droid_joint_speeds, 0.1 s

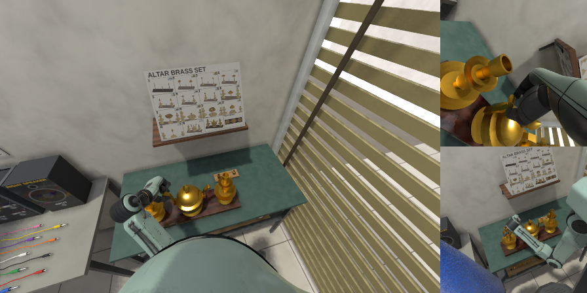R joints -39 5 121 -42 -99 11, 508 158 231, 7 -43 -90, 100 5 6, 6, tips 19 38 148, 21 74 150, 8 54 76, -13 52 68. Torso joints 755. Base. Head -12 46. Camera 108 -17 936, 67 -15 -72, -21 -98 0

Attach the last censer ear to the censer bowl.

[0.01, -0.02, -0.06, 0.01, 0.07, 0.05, 1.00, 0.000, 0.000, 0.000, 0.000, 0.000, 0.000, 0.000, 0.000, 0.000, 0.000, 0.000, 0.000, 0.000, 0.000, 0.000, 0.00, 0.00, 0.00]
